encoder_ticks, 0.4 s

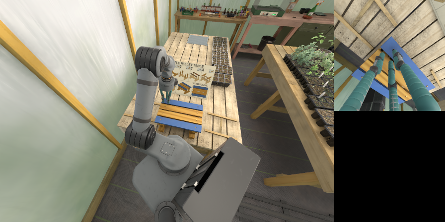R joints -19 82 32 99 -14 58 71, 388 -286 193, 1 0 -100, 51 -86 0, 30. Torso joints 789. Base. Camera -9 115 835, 41 -42 -81, -72 -70 0
1829,2978,2409,3172,1885,2703,2857,30,789,0,0,2048

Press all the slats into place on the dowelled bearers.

1775,3036,2375,3257,1904,2643,2870,30,789,0,0,2048
